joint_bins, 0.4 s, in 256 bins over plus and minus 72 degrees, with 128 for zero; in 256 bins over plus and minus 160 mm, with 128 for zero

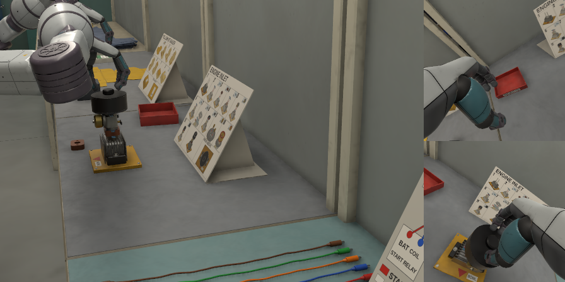R joints 123 46 -75 135 -115 99 -95, 588 -82 254, 0 0 -100, 100 -3 0, 50, tips 21 23 153, 34 93 155, 9 94 154. L joints 93 74 -33 127 74 -94 44, 607 359 315, 0 0 -100, -100 0 0, 70, tips 21 -13 153, 34 -103 155, 9 -103 154. Torso joints 384. Base. Camera 382 -1827 628, 28 91 -31, 95 -31 -3

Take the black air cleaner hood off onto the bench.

126 129 127 129 126 127 128 108 128 128 128 128 128 128 128 128 128 128 128 128 128 128 128 128 151 128 128 128 128 128 128 128 128 128 128 128 128 128
